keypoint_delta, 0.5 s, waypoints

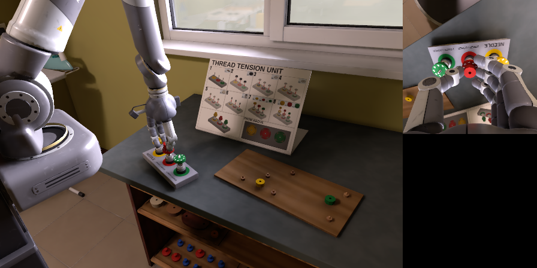R -165 540 866, 0 100 1, -45 -1 89, 22, tips 0 -23 176, 30 16 177, 0 21 178, -30 16 177. Camera 1406, -5 51 86, 100 9 0

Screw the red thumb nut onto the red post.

R499500501464500515537501481t500506498i500500500m500493498r500500500
